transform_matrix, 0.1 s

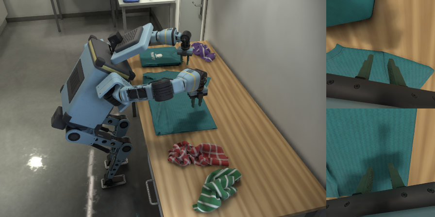R 565 -333 856, 0 -1 -100, 100 0 0, 34. L 688 151 863, 1 0 -100, 83 -56 1, 34. Base. Camera -51 -1482 1893, 25 73 -64, 95 -33 0
right matrix: 0.003 1.000 0.001 0.565 1.000 -0.003 -0.008 -0.333 -0.008 0.001 -1.000 0.856; gripper: 0.034
left matrix: 0.557 0.830 0.008 0.688 0.830 -0.557 0.001 0.151 0.005 0.006 -1.000 0.863; gripper: 0.034
base: 0.000 0.000 0.000

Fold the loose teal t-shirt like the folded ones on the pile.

right matrix: 0.003 1.000 -0.003 0.567 1.000 -0.003 -0.005 -0.335 -0.005 -0.003 -1.000 0.854
left matrix: 0.557 0.830 0.004 0.689 0.830 -0.557 0.004 0.149 0.006 0.001 -1.000 0.862
base: 0.025 -0.025 -0.037
